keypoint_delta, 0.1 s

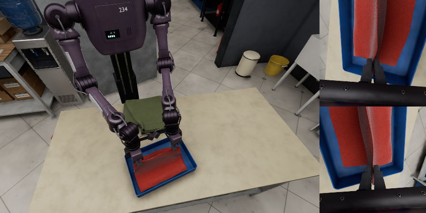R -104 751 265, 13 95 -28, 38 -31 -87, 5. L 74 750 342, 12 95 -28, -38 31 87, 4. Base. Camera 867, 0 77 64, 100 0 0

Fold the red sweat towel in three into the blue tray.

R500499499499501504503498496 L500500499502498497499501505 B500500500
